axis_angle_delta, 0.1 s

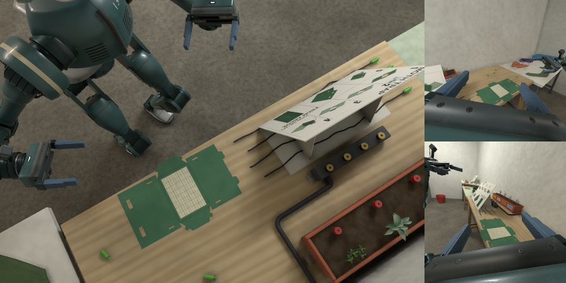R 292 -335 1050, 76 64 -7, 61 -68 40, 110. L 396 104 1131, 47 -88 -7, -87 -45 -20, 110. Base. Camera 689 -285 1865, -17 23 -96, 81 58 0

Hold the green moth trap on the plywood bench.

stay
